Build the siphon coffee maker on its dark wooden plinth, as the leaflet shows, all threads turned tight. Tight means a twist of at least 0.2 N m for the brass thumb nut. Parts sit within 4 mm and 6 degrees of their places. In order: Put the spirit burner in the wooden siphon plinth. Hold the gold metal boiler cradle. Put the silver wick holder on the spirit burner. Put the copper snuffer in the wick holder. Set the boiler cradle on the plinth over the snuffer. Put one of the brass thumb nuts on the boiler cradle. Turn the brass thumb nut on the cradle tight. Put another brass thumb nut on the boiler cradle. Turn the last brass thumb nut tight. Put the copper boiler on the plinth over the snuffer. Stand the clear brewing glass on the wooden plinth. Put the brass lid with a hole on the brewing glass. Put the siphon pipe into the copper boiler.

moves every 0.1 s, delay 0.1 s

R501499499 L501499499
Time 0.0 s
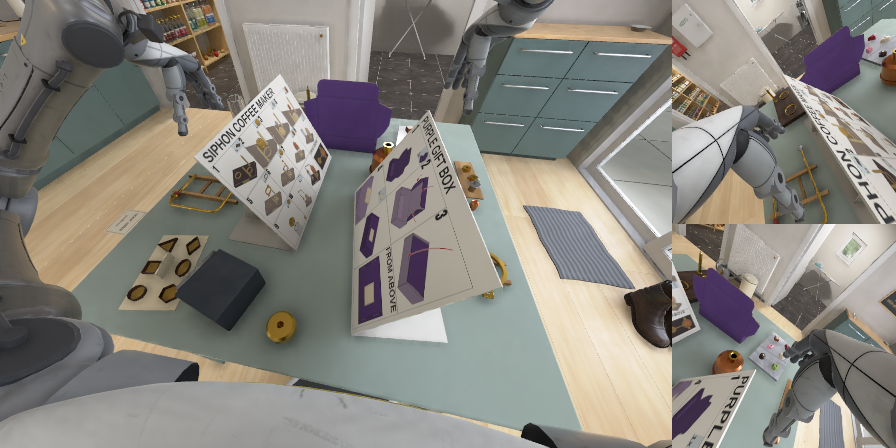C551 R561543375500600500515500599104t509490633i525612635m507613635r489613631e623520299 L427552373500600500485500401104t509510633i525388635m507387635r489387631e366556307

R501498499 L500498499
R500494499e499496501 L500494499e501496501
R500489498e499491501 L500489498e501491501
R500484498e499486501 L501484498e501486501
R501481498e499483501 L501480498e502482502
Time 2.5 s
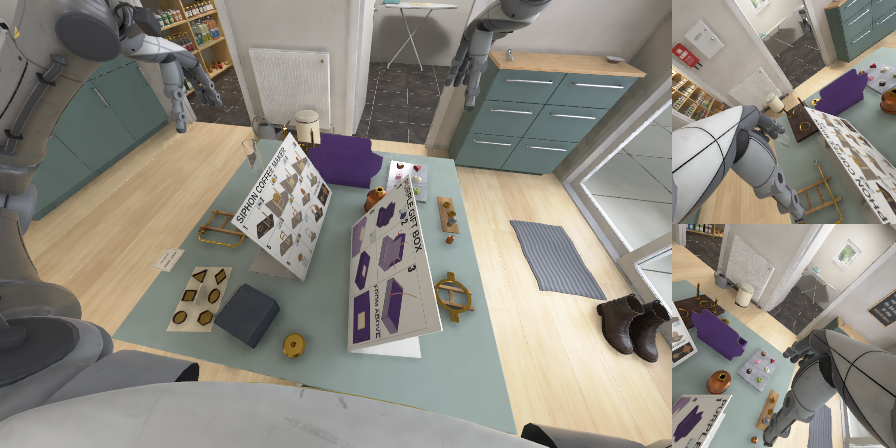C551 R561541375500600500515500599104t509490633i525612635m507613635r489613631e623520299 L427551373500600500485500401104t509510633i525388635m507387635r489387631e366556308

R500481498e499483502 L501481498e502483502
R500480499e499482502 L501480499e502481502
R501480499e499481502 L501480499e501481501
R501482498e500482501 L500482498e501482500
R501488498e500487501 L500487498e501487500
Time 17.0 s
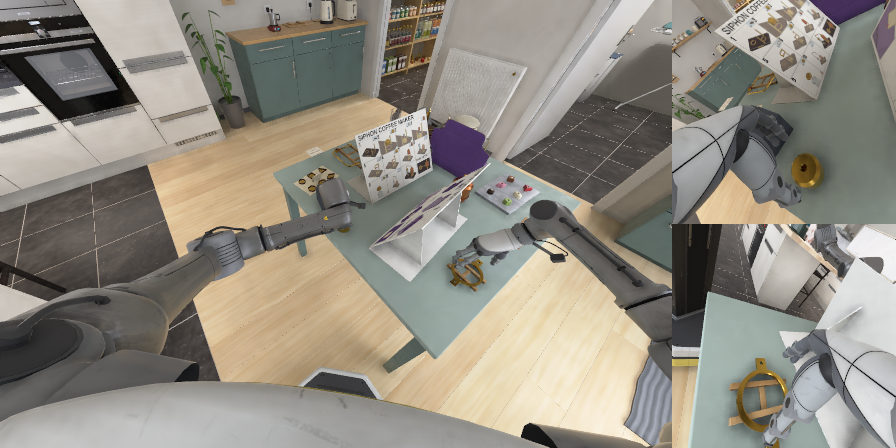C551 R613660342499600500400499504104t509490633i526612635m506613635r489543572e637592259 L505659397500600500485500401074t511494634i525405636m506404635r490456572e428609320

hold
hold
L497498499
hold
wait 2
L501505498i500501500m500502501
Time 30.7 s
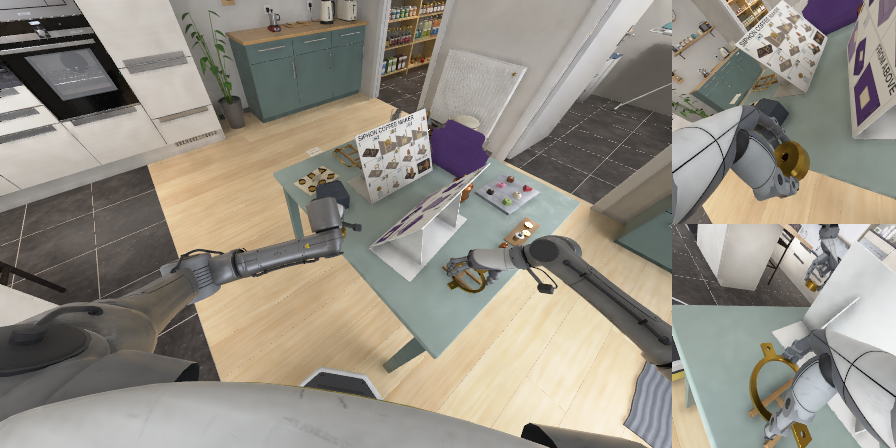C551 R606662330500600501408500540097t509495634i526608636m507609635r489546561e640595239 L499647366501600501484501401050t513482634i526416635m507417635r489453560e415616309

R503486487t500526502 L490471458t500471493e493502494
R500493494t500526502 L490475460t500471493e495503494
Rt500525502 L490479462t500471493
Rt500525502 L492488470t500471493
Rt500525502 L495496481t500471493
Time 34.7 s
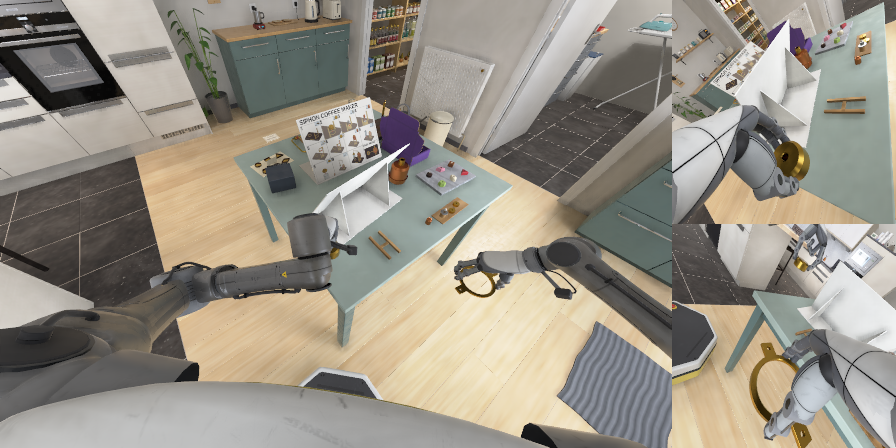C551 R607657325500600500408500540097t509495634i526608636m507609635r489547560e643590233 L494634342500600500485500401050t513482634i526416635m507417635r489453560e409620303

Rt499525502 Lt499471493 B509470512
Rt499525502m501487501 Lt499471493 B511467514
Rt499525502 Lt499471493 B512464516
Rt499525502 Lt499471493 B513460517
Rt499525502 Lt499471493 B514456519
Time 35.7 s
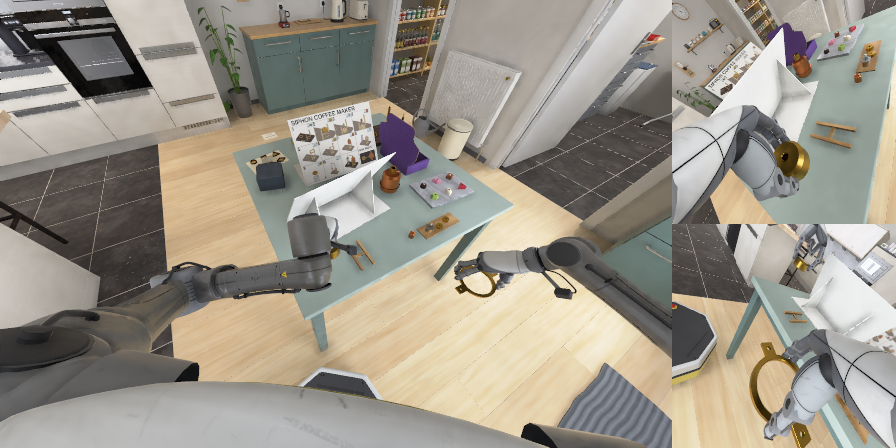C551 R607657325500600500408500540097t509495634i526608636m508609636r489547560e641590232 L494634342500600500485500401050t513482634i526416635m507417635r489453560e408620303

Rt499525502 Lt499471492 B520440526
Rt499525502 Lt499471493 B521437527
Rt499525502 Lt498471493 B522435528
Rt499525502 Lt498471493 B522434528
Rt499525502 Lt498471493 B523432529
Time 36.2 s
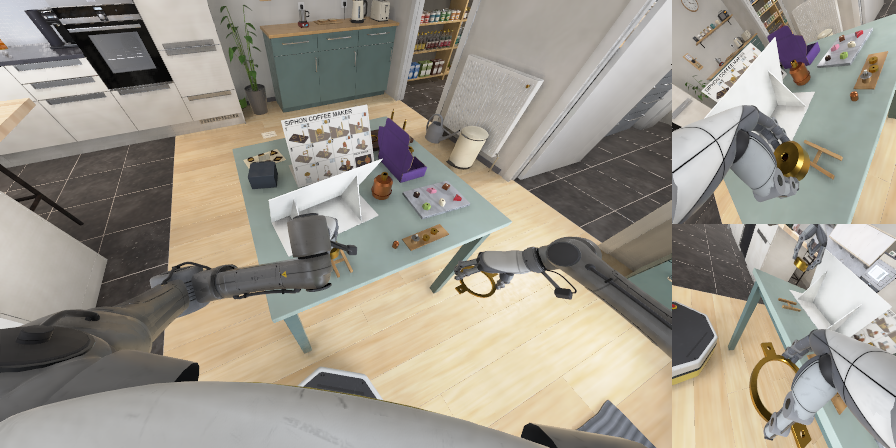C551 R607657325500600500408500540097t509495634i526608636m508609636r489547560e640590232 L494634342500600500485500401050t513482634i526416635m507417635r489453560e407620303

Rt499525502 Lt498471493 B523431530
Rt499525502 Lt498471493 B524429530
Rt499525502 Lt498471493 B524429530
Rt499525502 Lt498471493 B524429531
Rt499525502 Lt498471493 B524429531
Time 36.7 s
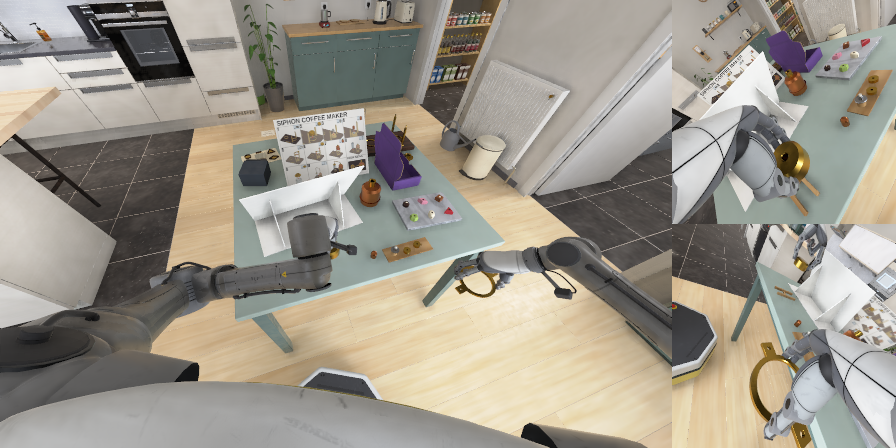C551 R607657325500600500408500540097t509495634i526608636m508609636r489547560e640590231 L494634342500600500485500401050t513482634i526416635m507417635r489453560e407620303

Rt499525502 Lt498471493 B525428531
Rt499525502 Lt498471493 B525428531
Rt499525502 Lt498471493 B524428531
Rt499525502 Lt498471493 B524429531
Rt499525502 Lt498471493 B524430530
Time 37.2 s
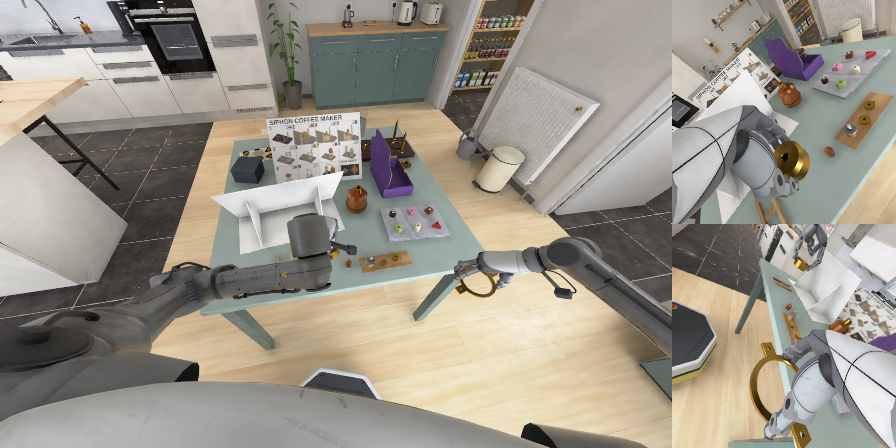C551 R607657325500600500408500540097t509495634i526608636m508609636r489547560e640590231 L494634342500600500485500401050t513482634i526416635m507417635r489453560e406620303

Rt499525502 Lt498471493 B524430530
Rt499525502 Lt498471493 B523432529
Rt499525502 Lt498471493 B522433529
Rt499525502 Lt498471493 B521436528
Rt499525502 Lt498471493 B521437527
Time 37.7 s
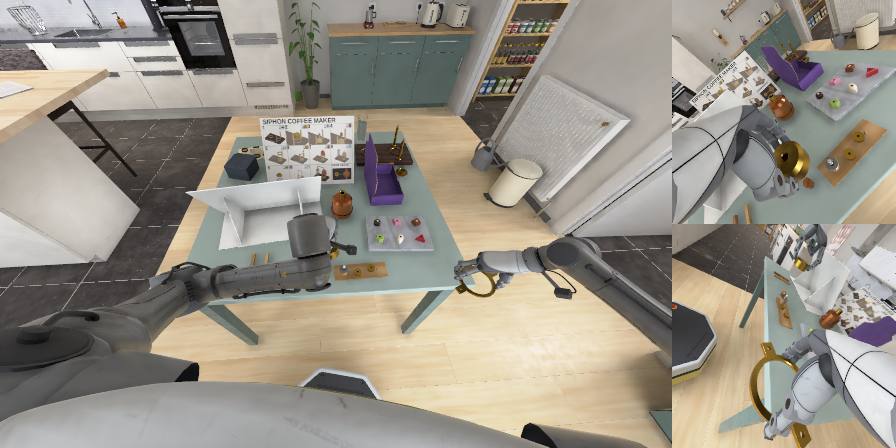C551 R607657325500600500408500540097t509495634i526608636m508609636r489547560e640590231 L493634342500600500485500401050t513482634i526416635m507417635r489453560e406620303

Rt499525502 Lt498471493 B521439526
Rt499525502 Lt498471493 B520441526
Rt499525502 Lt498471493 B519444524
Rt499525502 Lt498471493 B518446523
Rt499525502 Lt498471493 B516449522
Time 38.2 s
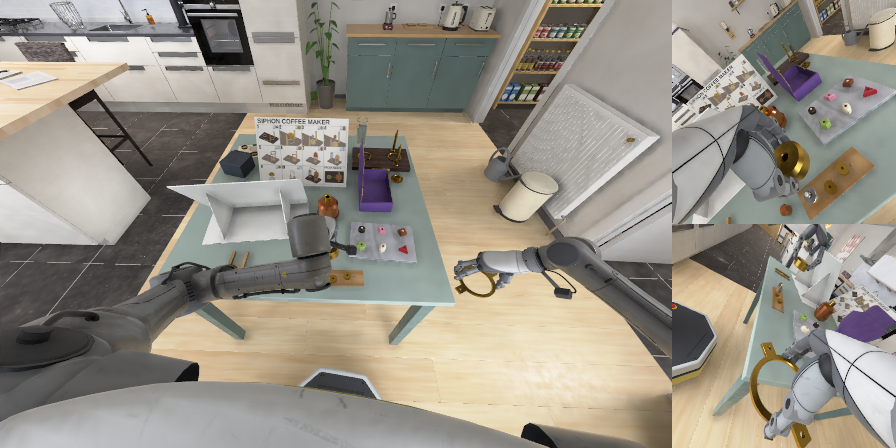C551 R607657325500600500408500540097t509495634i526608636m508609636r489547560e640590232 L493634342500600500485500401050t513482634i526416635m507417635r489453560e407620303

Rt499525502 Lt498471493 B515452521
Rt499525502 Lt498471493 B515456519
Rt499525502 Lt498471493 B514459517
Rt499525502 Lt498471493 B512462516
Rt499525502 Lt498471493 B511466515
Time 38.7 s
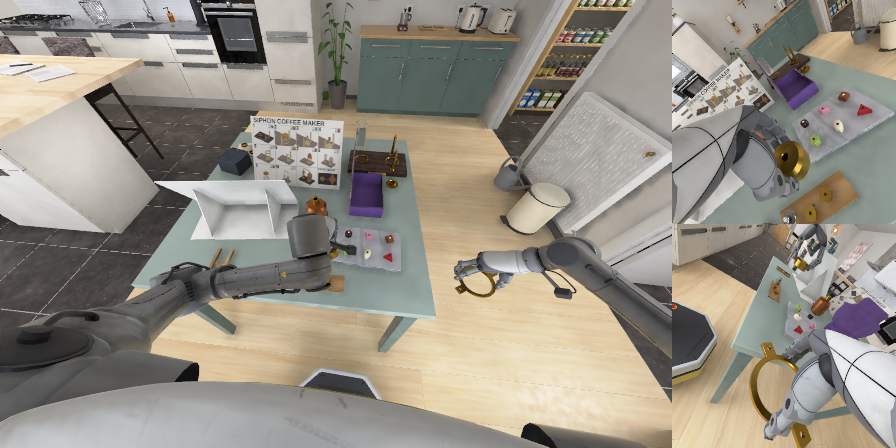C551 R607657325500600500408500540097t509495634i526608636m508609636r489547560e641590232 L493634342500600500485500401050t513482634i526416635m507417635r489453560e407620303

Rt499525502 Lt498471493 B510470513
Rt499525502 Lt498471493 B509473512
Rt499525502 Lt498471493 B507477510
Rt499525502 Lt498471493 B506481508
Rt499525502 Lt498471493 B505485506
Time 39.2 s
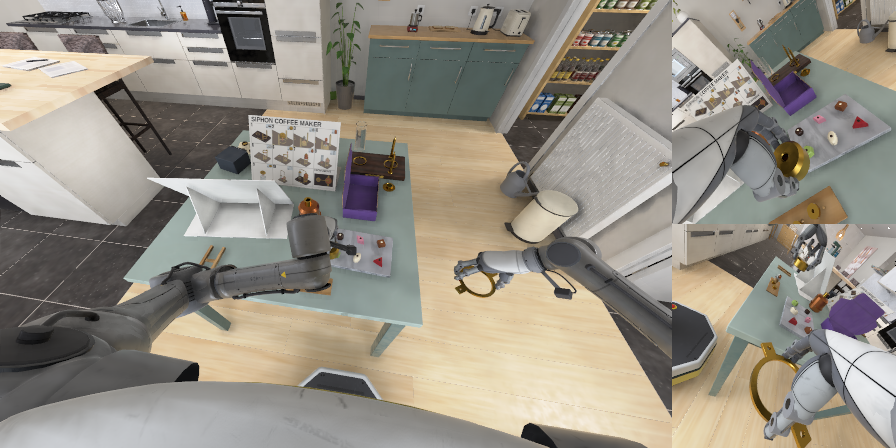C551 R607657325500600500408500540097t509495634i526608636m508609636r489547560e642590233 L493634342500600500485500401050t513482634i526416635m507417635r489453560e408620303

Rt499525502 Lt498471493 B503489505
Rt500525502 Lt498471493 B502493503
Rt500525502 Lt498471493
Rt500525502 Lt498471493 B500497503
Rt500525502 Lt498471493 B499493507
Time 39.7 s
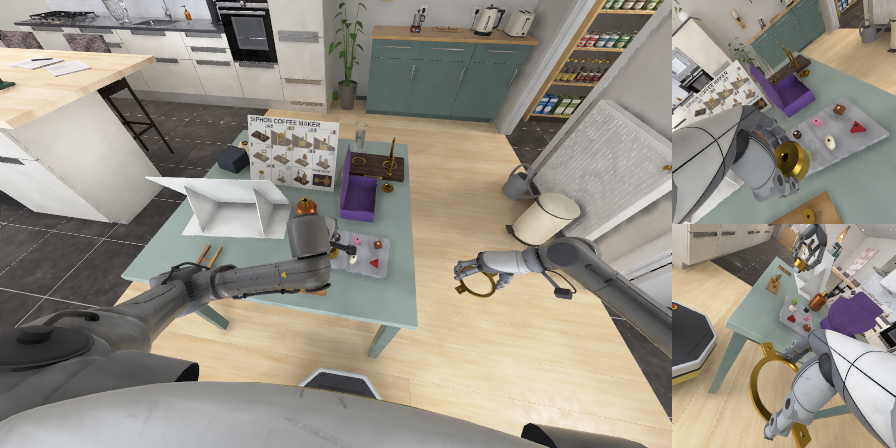C551 R607657325500600500408500540097t509495634i526608636m508609636r489547560e643590233 L493634342500600500485500401050t513482634i526416635m507417635r489453560e409620303

Rt500525502 Lt498471493 B498488512
Rt500525502 Lt498471493 B497483516
Rt500525502 Lt498471493 B496478521
Rt500525502 Lt498471493 B496473527
Rt500525502 Lt498471493 B495468532
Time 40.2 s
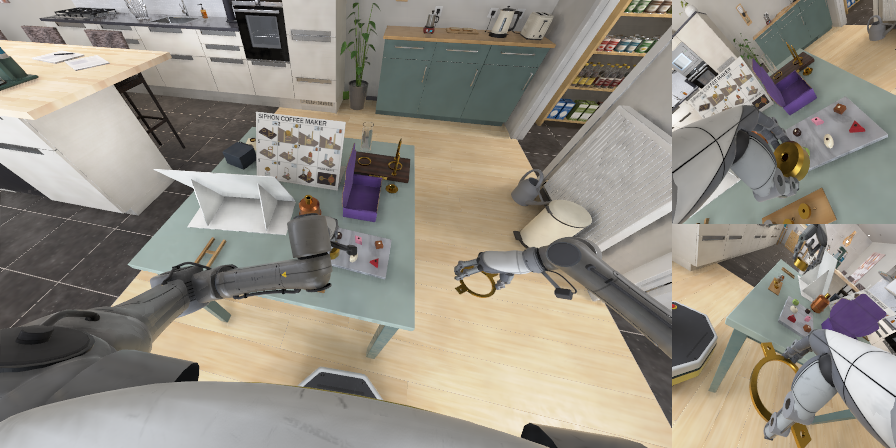C551 R607657325500600500408500540097t509495634i526608636m508609636r489547560e643590232 L494634342500600500485500401050t513482634i526416635m507417635r489453560e409620304

Rt500525502 Lt498471493 B495463536
Rt500525502 Lt498471493 B494459539
Rt500525502 Lt498471493 B494455543
Rt500525502 Lt497471493 B494451548
Rt500525502 Lt497471493 B494447552
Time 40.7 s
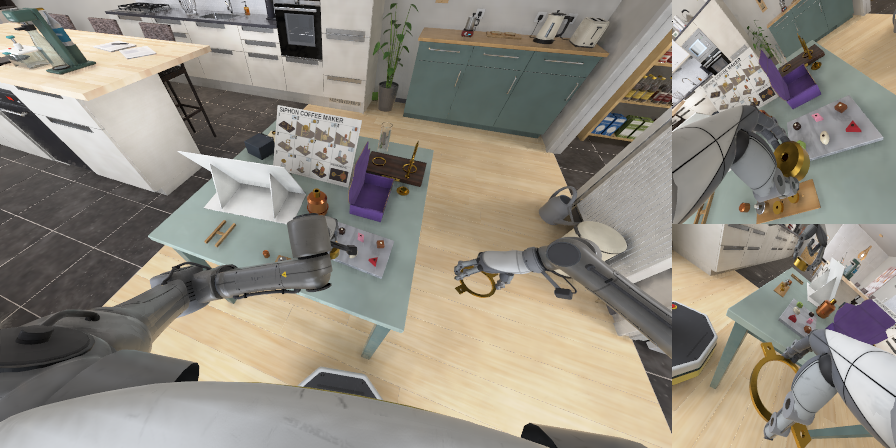C551 R607657325500600500408500540097t509495634i526608636m508609636r489547560e642590232 L494634342500600500485500401050t513482634i526416635m507417635r489453560e409620305

Rt500525502 Lt497471493 B493443555
Rt500525502 Lt497471493 B493440558
Rt500525502 Lt497471493 B493437561
Rt500525502 Lt497471493 B492435563
Rt500525502 Lt497471493 B492433565
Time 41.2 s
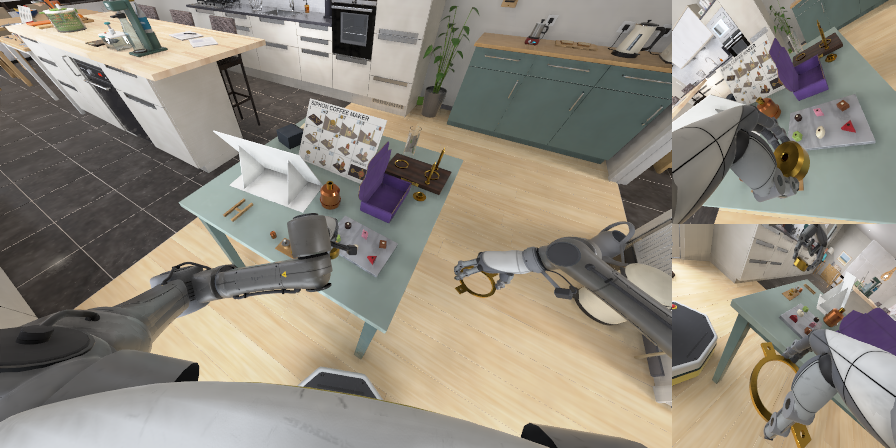C550 R607657325500600500408500540097t509495634i526608636m508609636r489547560e641590232 L494634342500600500485500401050t513482634i526416635m507417635r489453560e409620306

Rt500525502 Lt497471493 B492431567
Rt500525502 Lt497471493 B492430568
Rt500525502 Lt497471493 B492428569
Rt500525502m500487500 Lt497471493 B493427570
Rt500525502 Lt497471493 B493427570
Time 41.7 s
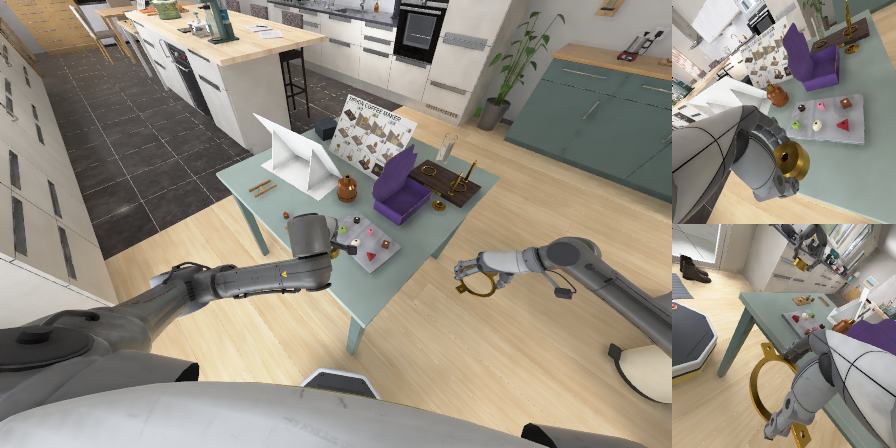C550 R607657326500600500408500540097t509495634i526608636m508609636r489547560e641590231 L494634343500600500485500401050t513482634i526416635m507417635r489453560e408620307

Rt500525502 Lt497471493 B492427570
Rt500525502 Lt497471493 B492428570
Rt500525502 Lt497471493 B492429569
Rt500525502 Lt497471493 B492430568
Rt500525502 Lt497471493 B492432566
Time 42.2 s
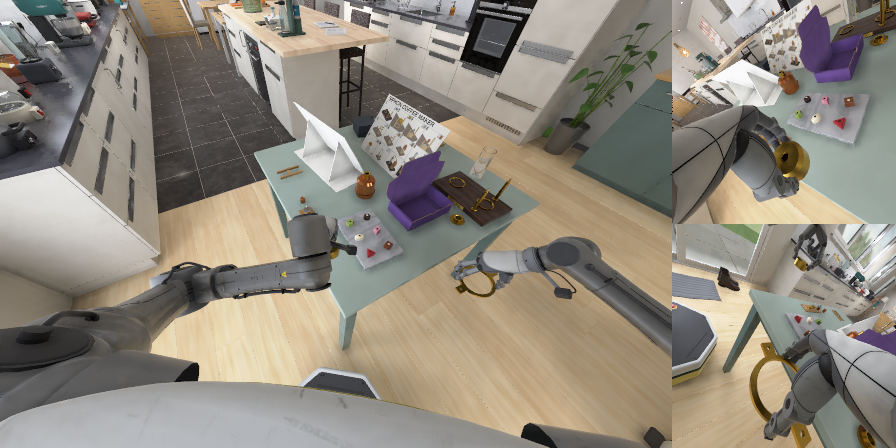C550 R607657326500600500408500540097t509495634i526608636m507609635r489547560e640590232 L494634342500600500485500401050t513482634i526416635m507417635r489453560e408620307

Rt500525502 Lt497471493 B493433565
Rt500525502 Lt497471493 B493435563
Rt500525502 Lt497471493 B493438560
Rt500525502 Lt497471493 B493441557
Rt500525502 Lt497471493 B493445553
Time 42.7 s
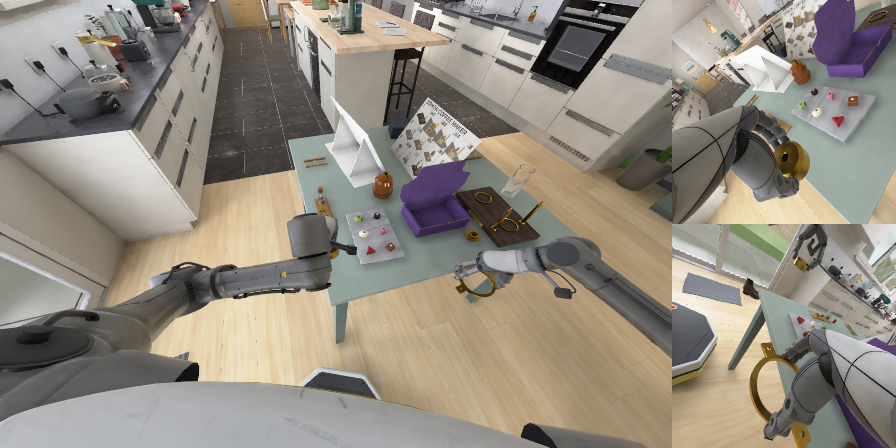C550 R607657326500600500408500540097t509495634i526608636m507609635r489547560e641590232 L493634342500600500485500401050t513482634i526416635m507417635r489453560e408620306

Rt500525502 Lt497471493 B493448550
Rt500525502 Lt497471493 B494452547
Rt500525502 Lt497471493 B495456543
Rt500525502 Lt497471493 B495460538
Rt500525502 Lt497471493 B495465534
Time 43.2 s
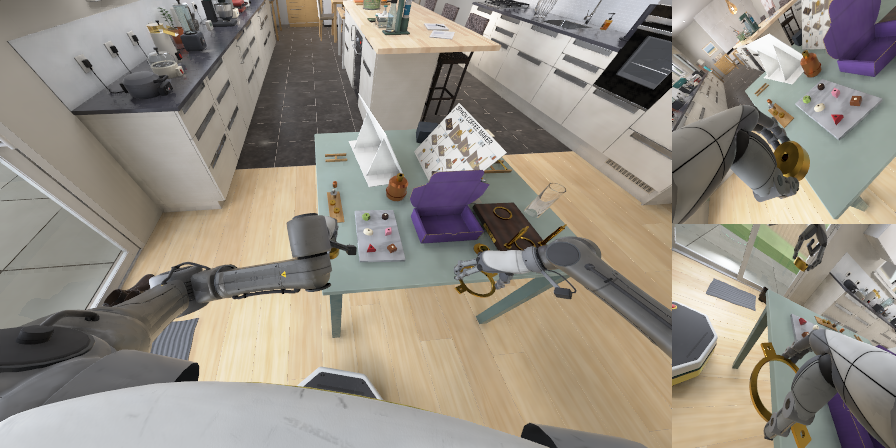C550 R607657326500600500408500540097t509495634i526608636m507609635r489547560e641590233 L493634342500600500485500401050t513482634i526416635m507417635r489453560e408620305

Rt500525502 Lt497471493 B495470530
Rt500525502 Lt497471493m501515496 B496474525
Rt500525502 Lt497471493 B497479520
Rt500525502 Lt497471493 B498484516
Rt500525502 Lt497471493m499514496 B498490511
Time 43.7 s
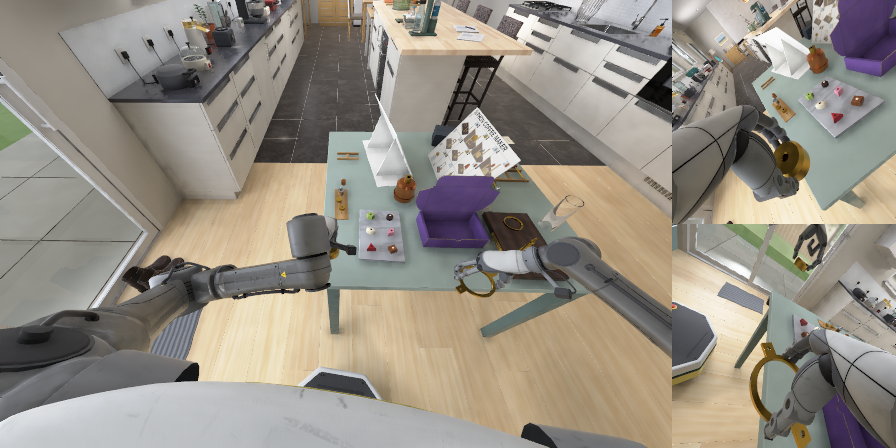C550 R607657325500600500408500540097t509495634i526608636m507609635r489547560e642590233 L493634342500600500485500401050t513482634i526416635m508417635r489453560e409620304

Rt500525502 Lt497471493 B499495505
Rt500525502 Lt497471493 B502497498
Rt500525502 Lt497471493 B509495487
Rt500525502 Lt497471493 B517490474
Rt500525502 Lt497471493 B525485461
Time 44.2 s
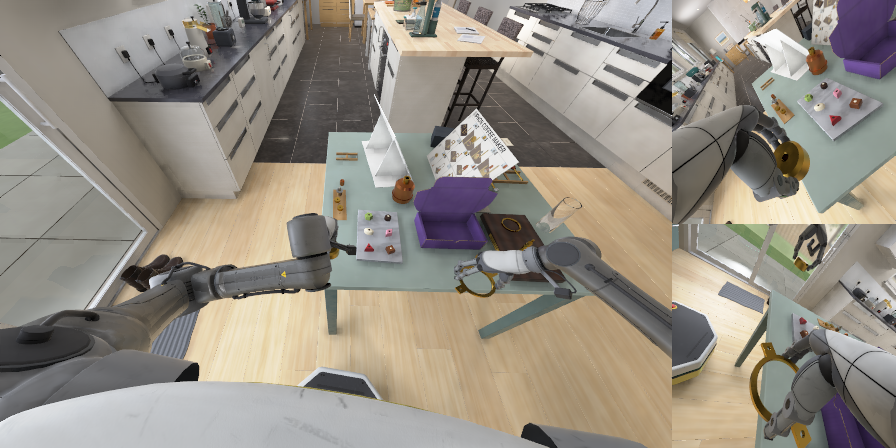C550 R608656326500600500408500540097t509495634i526608636m507609635r489547560e644590235 L494634343501600501485501401050t513482634i526416635m507417635r489453560e409620302

Rt500525502 Lt497471493 B532479450
Rt500525502 Lt497471493 B538475440
Rt500525502 Lt497471493 B543472432
Rt500525502 Lt497471493 B547470426
Rt500525502 Lt497471493 B549468423
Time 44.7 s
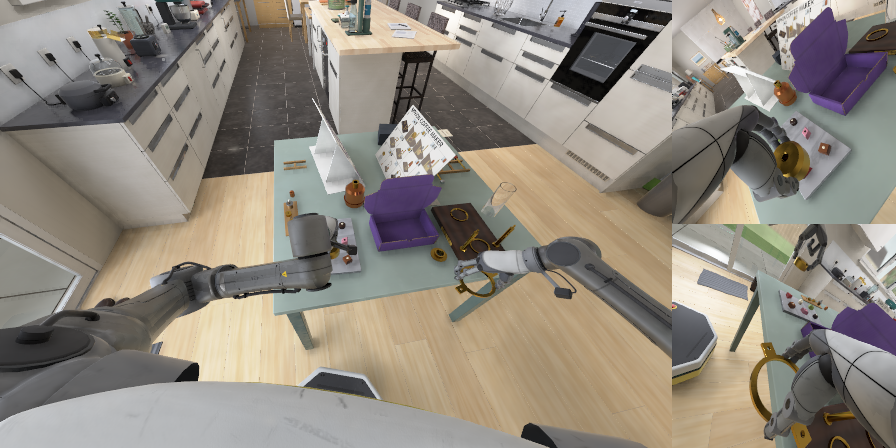C551 R607657325500600500408500540097t509495634i526608636m507609635r489547560e642590235 L494634342500600500485500401050t513482634i526416635m507417635r489453560e406620298

Rt500525502 Lt497471493 B549467422
Rt500525502 Lt497471493 B548467423
Rt500525502 Lt497471493 B546469427
Rt500525502 Lt497471493 B543472433
Rt500525502 Lt497471493 B537476441
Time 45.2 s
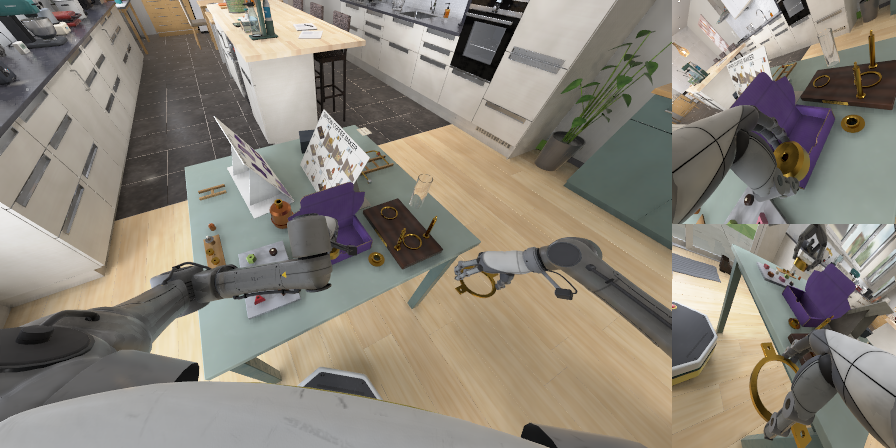C551 R607657325499600500408500540097t509495634i526608636m507609635r489547560e641590234 L494634342500600500485500401050t513482634i526416635m507417635r489453560e406620298

Rt500525502 Lt497471493 B531480452
Rt500525502 Lt497471493 B524485463
Rt500525502 Lt497471493 B515491476
Rt500525502 Lt497471493 B507496489
Rt500525502 Lt497471493
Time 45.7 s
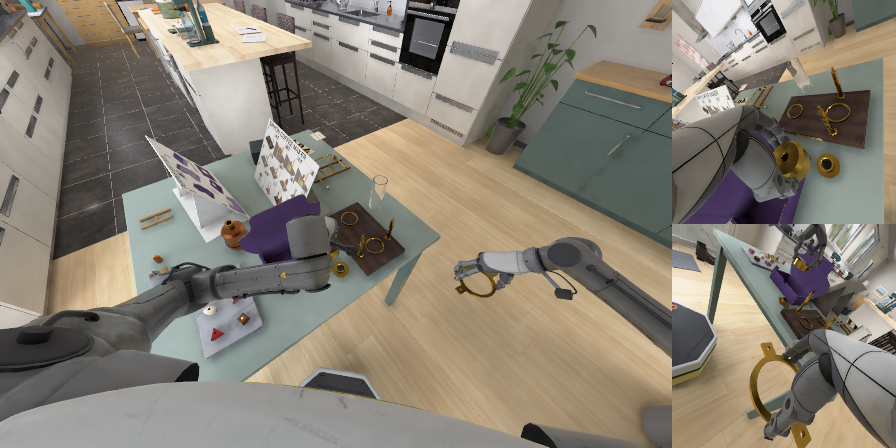C551 R606657325499600500408499540097t509495634i526608636m507609635r489547560e642590232 L493634342500600500485500401050t513482634i526416635m507417635r489453560e408619301

Rt500525502 Lt497471493
Rt500525502 Lt497471493
Rt500525502 Lt497471493
Rt500525502 Lt497471493
Rt500525502 Lt497471493
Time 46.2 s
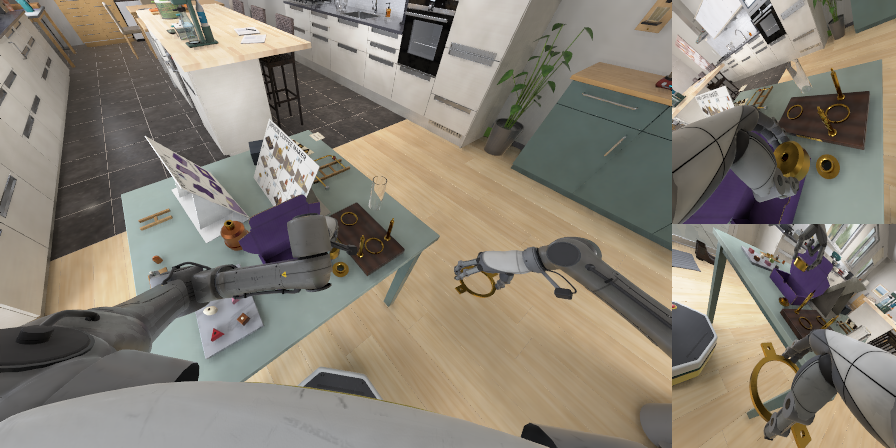C551 R607657325500600500408500540097t509495634i526608636m507609635r489547560e644590233 L494634342500600500485500401050t513482634i526416635m507417635r489453560e410620303

Rt500525502 Lt497471493
Rt500525502 Lt497471493
Rt500525502 Lt497471493
Rt500525502 Lt497471493
Rt500525502 L500495500t497471493
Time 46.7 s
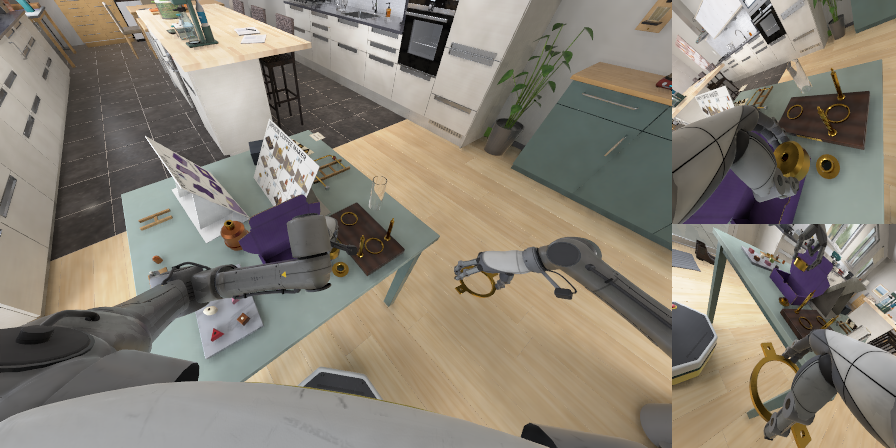C551 R607657325500600500408500540097t509495634i526608636m507609635r489547560e644590233 L494634342500600500485500401050t513482634i526416635m507417635r489453560e410620303

Rt500525502 L502488501t497471493
Rt500525502 L510482506t497471493
Rt500525502 L522481514t497471493m500515496
Rt500525502 L533484521t497471493
Rt500525502 L540491526500501500500t497471493
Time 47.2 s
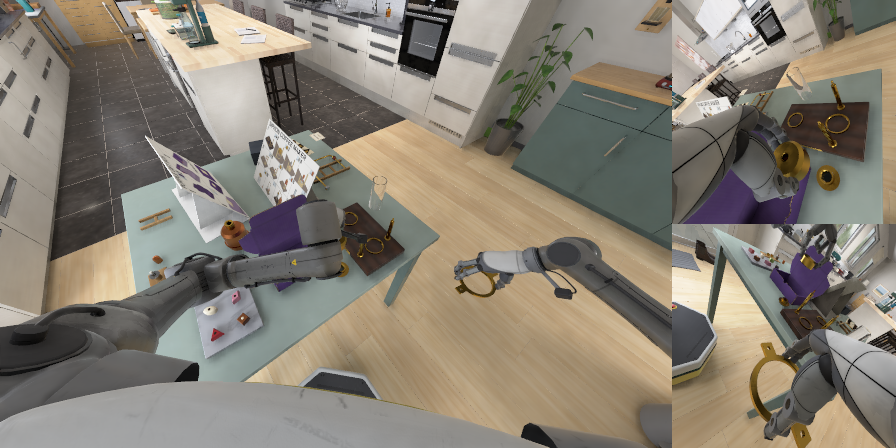C551 R607657325500600500408500540097t509495634i526608636m507609635r489547560e644590234 L501628347500600500485500401050t513482634i526416635m507417635r489453560e417618308

Rt500525502 L542500528t497471493e537488521
Rt500525502 L542508527t497471493e534489517
Rt500525502 L539516525t497471493
Rt500525502 L535525523t497471493
Rt500525502 L530534519501501499500t497471493
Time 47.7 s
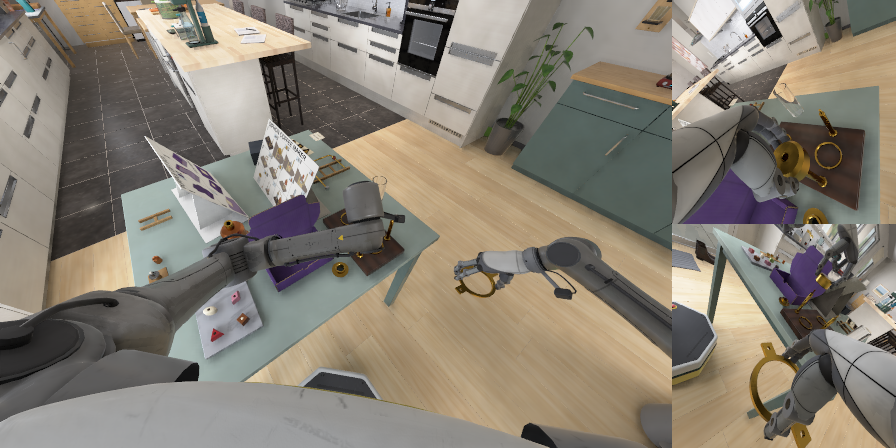C551 R607657325500600500408500540097t509495634i526608636m507609635r489547560e643590233 L522632361499600499484499401050t513482634i526416635m507417635r489453560e436613318

Rt500525502 L524541515t497471493
Rt500525502 L516545511t497471493e511506494
Rt500525502 L509545507t497471493e506508492
Rt500525502 L504538503t497471493e503508491
Rt500525502 L501527500t497471493
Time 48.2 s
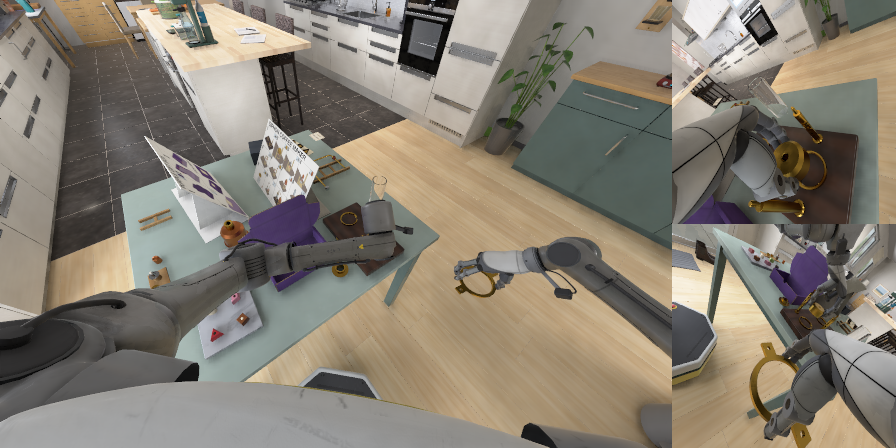C551 R607657325500600500408500540097t509495634i526608636m507609635r489547560e643590233 L533654368499600499483499401050t513482634i526416635m507417635r489453560e444615316

Rt500525502 L499516499t497471493
Rt500525502 L498507499t497471493
Rt500525502 Lt497471493i498515498
Rt500525502 Lt497471493
Rt500525502 L499499499t497471493
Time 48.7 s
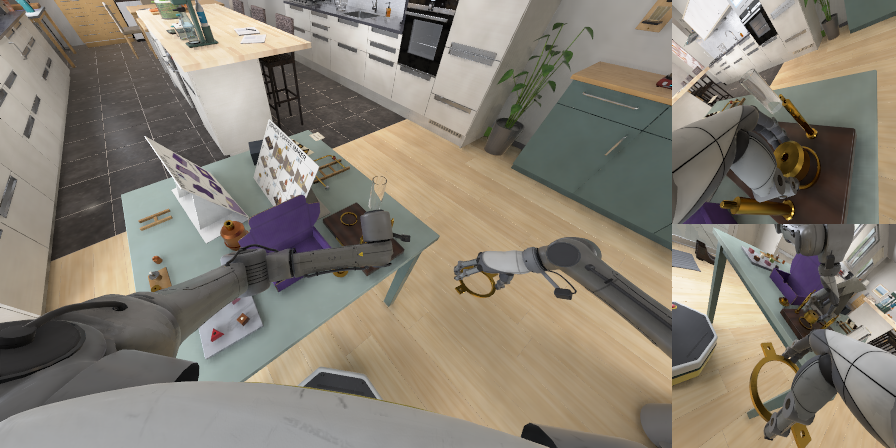C551 R607657325500600500408500540097t509495634i526608636m507609635r489547560e643590233 L533660368500600500483500401050t513482634i526416635m507417635r489453560e445617313

Rt500525502 L499501499t497471493
Rt500525502 L500506499t497471493
Rt500525502 L500510499t497471493
Rt500525502 L500511499499500500500t497471493
Rt500525502 L500510499t497471493
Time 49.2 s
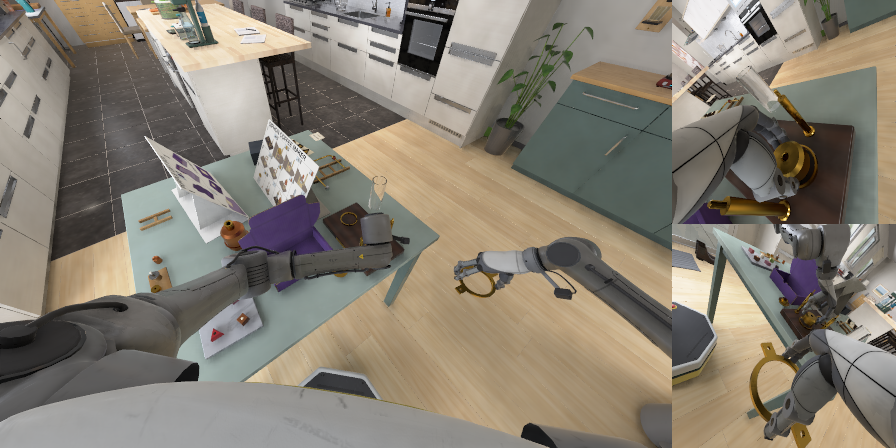C551 R607657325500600500408500540097t509495634i526608636m507609635r489547560e643590233 L533664368500600500483500401050t513482634i526416636m507417635r489453560e445618312

Rt500525502 L499508499t497471493
Rt500525502 L499506498t497471493
Rt500525502 Lt497471493
Rt500525502 Lt497471493
Rt500525502 Lt497471493
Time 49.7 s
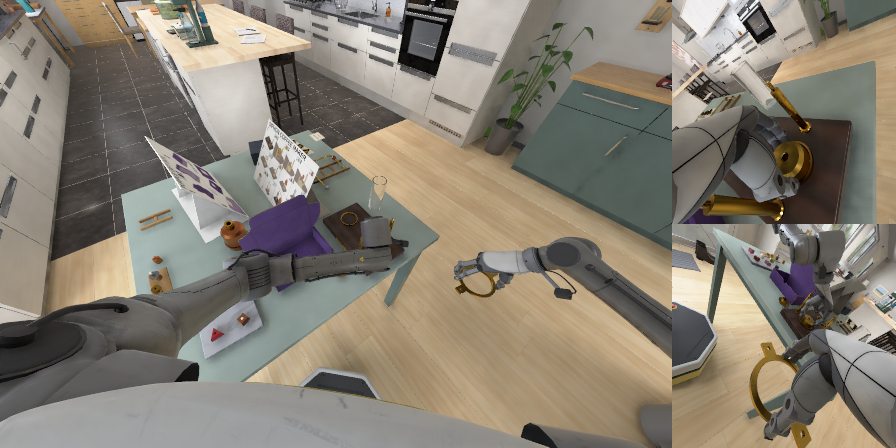C551 R607657325500600500408500540097t509495634i526608636m507609635r489547560e643590233 L534667368500600499483499401050t513482634i526416636m507417635r489453560e446619311

Rt500525502 Lt497471493
Rt500525502 L499499499t497471493
Rt500525502 Lt497471493
Rt500525502 Lt497471493
Rt500525502 Lt497471493
Rt500525502 Lt498481497i499510499m500510498
Rt500525502 Lt499495500i500502500m500502500
Rt500525502 Lt500501500i500499500m500499500
Rt500525502
Rt500525502 Li500499500m500499500
Rt500525502 Lt500500499i500499500
